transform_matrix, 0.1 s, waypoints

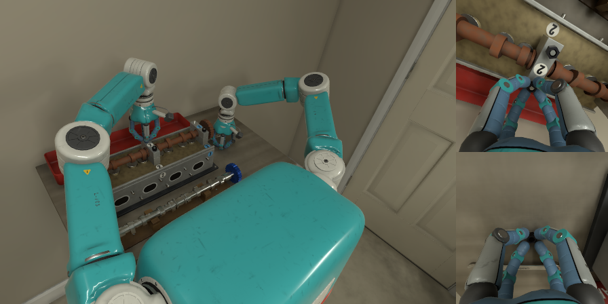R 490 -347 17, 0 0 -100, 76 65 0, 16, tips 0 -15 123, 14 0 123, 0 15 123, -14 0 122. L 525 -37 165, 0 0 -100, -93 36 0, 11, tips 0 11 124, 13 0 124, 0 -13 124, -13 0 124. Base. Camera -132 300 732, 52 -57 -64, -66 -74 12
right matrix: -0.651 0.759 -0.004 0.490 0.759 0.651 0.000 -0.347 0.003 -0.003 -1.000 0.017; gripper: 0.016; thumb: 0.000 -0.015 0.123; index: 0.014 0.000 0.123; middle: 0.000 0.015 0.123; ring: -0.014 0.000 0.122
left matrix: -0.361 -0.933 0.002 0.525 -0.933 0.361 0.004 -0.037 -0.004 0.000 -1.000 0.165; gripper: 0.011; thumb: 0.000 0.011 0.124; index: 0.013 0.000 0.124; middle: 0.000 -0.013 0.124; ring: -0.013 0.000 0.124
base: 0.000 0.000 0.000

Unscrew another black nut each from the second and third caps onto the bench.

right matrix: -0.473 0.881 -0.004 0.488 0.881 0.473 0.002 -0.336 0.003 -0.002 -1.000 0.109; gripper: 0.021; thumb: 0.000 -0.017 0.123; index: 0.018 0.000 0.123; middle: 0.000 0.017 0.123; ring: -0.017 0.000 0.122
left matrix: -0.067 -0.998 0.003 0.525 -0.998 0.067 0.006 -0.037 -0.006 -0.003 -1.000 0.164; gripper: 0.000; thumb: 0.000 -0.014 0.105; index: -0.021 0.000 0.097; middle: 0.000 0.021 0.096; ring: 0.020 0.000 0.097
